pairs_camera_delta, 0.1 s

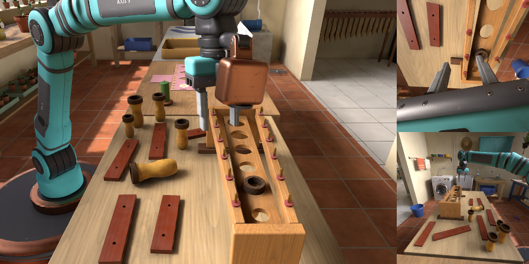R 40 -20 548, 5 93 36, 94 -16 30, 51. Camera 506, 0 -88 -48

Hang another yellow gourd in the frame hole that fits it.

position x=-39 y=+1 z=+25 rotation rx=+5.2 ry=+10.2 rz=+7.3
